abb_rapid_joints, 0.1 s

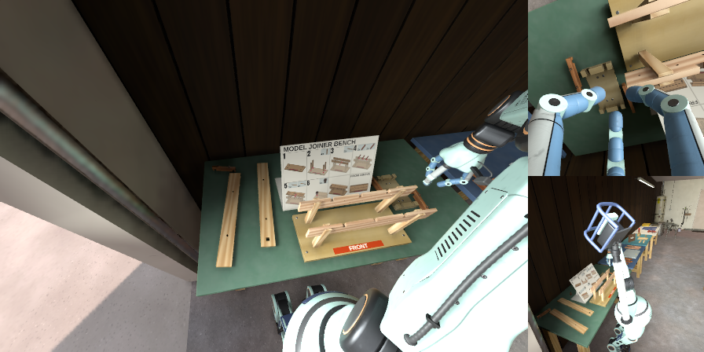R joints 55 23 91 8 61 -101, 298 -422 238, 1 0 -100, 74 67 1, 30, tips 0 -23 146, 20 11 147, -20 11 147. Torso joints 267. Base. Head -10 52. Camera 47 197 709, 61 -11 -79, -17 -99 0
MoveAbsJ [55.1,23.1,91.0,8.2,60.8,-101.0], vmax, fine, tool0;
g_MoveTo 29.6;
Set_thumb [0.0,-23.1,146.4];
Set_index [19.7,10.8,146.8];
Set_middle [-20.0,11.1,146.7];
Set_torso [267.2];
Set_base [0.0,0.0,0.0];
Set_head [-9.9,51.9];

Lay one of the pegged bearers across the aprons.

MoveAbsJ [56.5,30.2,82.0,8.0,62.4,-111.1], vmax, fine, tool0;
g_MoveTo 29.3;
Set_thumb [0.0,-23.6,147.1];
Set_index [19.2,11.5,146.4];
Set_middle [-19.5,11.0,146.3];
Set_base [0.1,0.0,0.0];
